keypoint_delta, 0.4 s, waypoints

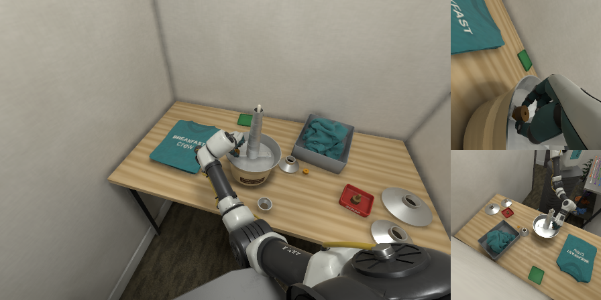R 48 607 581, 38 92 12, 1 -14 99, 11, tips 14 28 124, 16 64 125, 7 44 65, -9 40 58, -21 40 52. Base. Head -23 46. Camera 751, 0 72 70, 100 0 0

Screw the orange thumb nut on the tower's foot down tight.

R510496527466506465492509431t504515496i502487496m500500498r500500500l500500500 B500500500 E505500
